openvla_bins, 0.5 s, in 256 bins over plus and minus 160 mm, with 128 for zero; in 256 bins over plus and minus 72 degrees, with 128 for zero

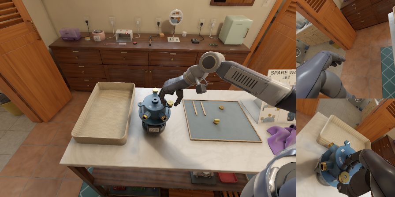R 97 19 603, 0 72 70, -97 -17 17, 32, tips 14 23 125, 24 70 125, 7 70 125, -10 41 66, -21 39 59. L -495 108 361, -1 71 70, 53 60 -60, 96, tips 15 12 123, 21 -106 124, 4 -106 125, -13 -107 122, -28 -104 102. Base. Head -12 45. Camera 642, 1 -71 -70

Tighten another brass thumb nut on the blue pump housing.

128 127 129 128 57 58 85 128 128 128 128 128 128 128 128 128 128 128 128 128 128 128 128 127 129 128 128 128 255 128 128 128 128 128 128 128 128 128 128 128 128 128 128 128 128 128 128 128 128
